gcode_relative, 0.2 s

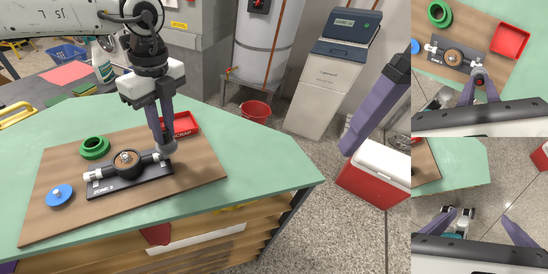R 356 -259 250, 0 0 -100, 0 -100 0, 128. L 483 130 131, -1 1 -100, 81 -58 -1, 25. Base. Camera 152 6 456, 71 5 -70, 7 -100 0

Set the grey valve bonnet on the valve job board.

T2 G91 G1 X10.8 Y-33.5 Z-25.7 A0.0 B0.0 C0.0 S8.9
